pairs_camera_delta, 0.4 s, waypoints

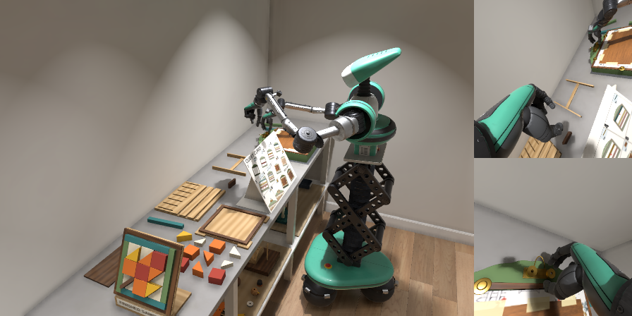R 204 -197 2679, 1 90 43, -65 -32 69, 32, tips 15 24 124, 24 70 125, 7 70 125, -10 40 66, -22 39 59. L 96 -187 2096, 0 90 44, 52 37 -77, 20, tips 15 -22 124, 15 -71 125, 6 -43 74, -10 -41 66, -21 -39 60. Base. Camera 1089, 0 -90 -43

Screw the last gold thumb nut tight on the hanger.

R: position x=-6 y=+5 z=-11 rotation rx=-0.6 ry=-23.7 rz=-11.0 thumb thumb_x=+0 thumb_y=+0 thumb_z=+0 index index_x=+0 index_y=+0 index_z=+1 middle middle_x=+0 middle_y=+0 middle_z=+0 ring ring_x=+0 ring_y=+1 ring_z=+0 little little_x=+0 little_y=+0 little_z=+0 | L: position x=+0 y=+0 z=+0 grip=-1 thumb thumb_x=+0 thumb_y=+0 thumb_z=+0 index index_x=+0 index_y=+0 index_z=+0 middle middle_x=+0 middle_y=+0 middle_z=+0 ring ring_x=+0 ring_y=+0 ring_z=-1 little little_x=+0 little_y=+0 little_z=+0 | base forward=+0 left=+0 turn_left=+0.0
